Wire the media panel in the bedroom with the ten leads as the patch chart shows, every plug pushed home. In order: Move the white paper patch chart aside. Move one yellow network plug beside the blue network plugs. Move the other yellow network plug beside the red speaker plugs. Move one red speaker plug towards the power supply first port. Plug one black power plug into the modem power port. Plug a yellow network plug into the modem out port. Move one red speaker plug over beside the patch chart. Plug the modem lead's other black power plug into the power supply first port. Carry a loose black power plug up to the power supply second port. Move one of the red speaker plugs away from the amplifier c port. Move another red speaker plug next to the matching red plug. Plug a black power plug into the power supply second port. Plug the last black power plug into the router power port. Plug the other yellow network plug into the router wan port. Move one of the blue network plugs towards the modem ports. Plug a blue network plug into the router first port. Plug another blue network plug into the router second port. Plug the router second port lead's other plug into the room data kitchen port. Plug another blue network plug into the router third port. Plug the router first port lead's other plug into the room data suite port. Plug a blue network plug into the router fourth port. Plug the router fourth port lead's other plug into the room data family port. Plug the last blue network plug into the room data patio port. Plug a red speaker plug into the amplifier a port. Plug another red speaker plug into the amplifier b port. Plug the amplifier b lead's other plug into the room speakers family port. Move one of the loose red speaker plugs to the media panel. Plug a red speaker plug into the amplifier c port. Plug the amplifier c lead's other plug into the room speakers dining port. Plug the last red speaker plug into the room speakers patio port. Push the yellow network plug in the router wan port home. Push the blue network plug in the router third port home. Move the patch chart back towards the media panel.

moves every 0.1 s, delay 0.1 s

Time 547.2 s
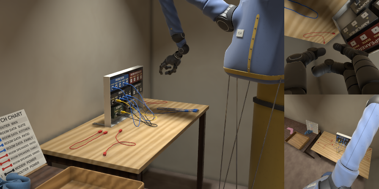C514 R539612891452569554413463468000t500473673i515513678m485475619e527446851

B535525499
B539529499
B543532500
B547535500
B551537500
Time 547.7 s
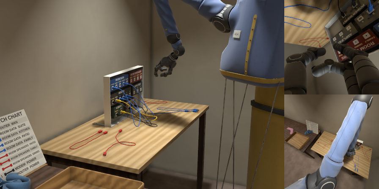C514 R528612867452569554412463469000t500473673i515513678m485475619e515446828

B554539500
B556541500
B558543500
B559544500
B560544499
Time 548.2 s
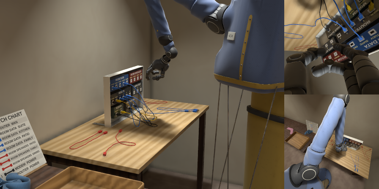C514 R512612834452569555412463469000t500473673i515513678m485475619e500446796

B560544499
B559544500
B558543500
B556541500
B554540500
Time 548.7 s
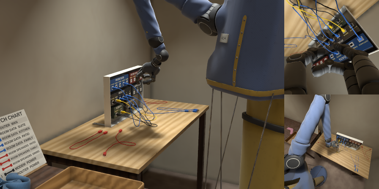C514 R497612803452569555412463469000t500473673i515513678m485475619e487446769

B552538500
B548536499
B544533499
B540529500
B536526500
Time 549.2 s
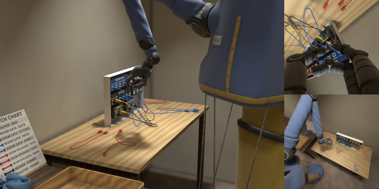C514 R483612773452568555412463469000t500473673i515513678m485475619e471446736

B531523500
B525519500
B519514500
B514510500
B508506500
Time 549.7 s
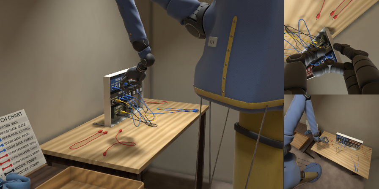C514 R476612759452568555412463469000t500473673i515513678m485475619e465446722

hold
hold
hold
hold
hold
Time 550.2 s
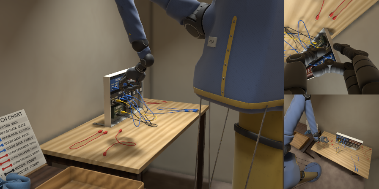C514 R476612759452569555412463469000t500473673i515513678m485475619e464446721

R510505508500506500500e496506500
R521510519499513500500e495513506
R530516531498519501500e501519521
R536517538499522501500e499522521
R528513529500517500500e496518510
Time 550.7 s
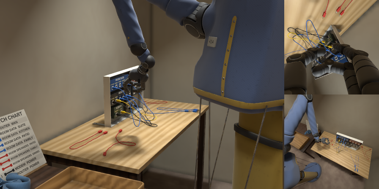C514 R485617768463570561408462487000t500473673i515513678m485475619e463451725

R515505514500509500500e495509498
R507502504500504500500e496503496
R506502502501503500500e498502501
R505501503e509498513
R505501505500503500500e523493528
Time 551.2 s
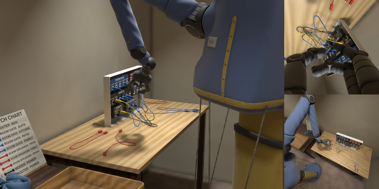C514 R491619775471569566408462500000t500473673i515513678m485475619e462456729

R506502506e531492538
R506503504500502500500e533496540
R505503502500502500500e534499539
R504502502500503501500e536500539
R504501503e537502538
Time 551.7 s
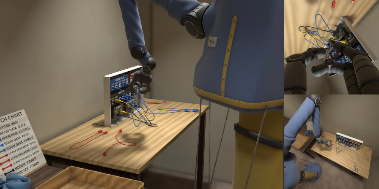C514 R493620778474570566408462504000t500473673i515513678m485475619e479454749

R504502503501502500500e537505538
R504503502501502500500e536508536
R505503502500502500500e535509531
R505502503501502500500e530508527
R505501503501502501500e528509524
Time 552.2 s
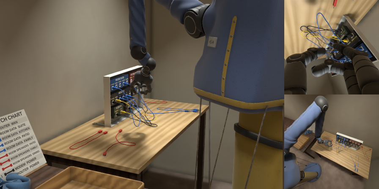C514 R495621780477570567408462508000t500473673i515513678m485475619e497458766

R504503502500502501500e527510522
R504503502500502500500e527510521
R505502502500503500500e527510520
R505501503e528510518
R505502503501502500500e526510518
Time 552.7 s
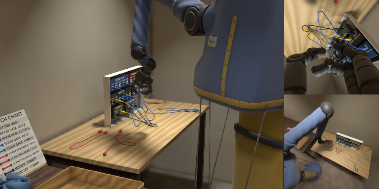C514 R497622782479571568408462512000t500473673i515513678m485475619e510463777

R505503502501502500500e524512517
R504502503500503500500e525511515
R505501504500503501500e528510515
R506502504500503501500e528512515
R506503503e527513514
